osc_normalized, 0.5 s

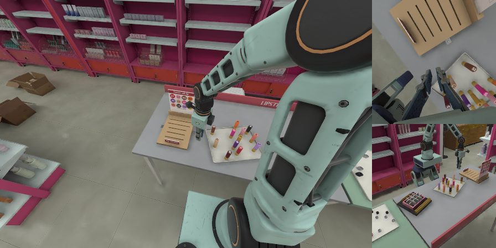R 373 162 124, 0 -1 -100, 96 -29 1, 16. Base. Camera -5 152 672, 62 14 -77, 22 -98 0

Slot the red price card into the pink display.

[-0.060, 0.715, -0.044, 0.007, 0.002, 0.327, 0.77, 0.000, 0.000, 0.000]
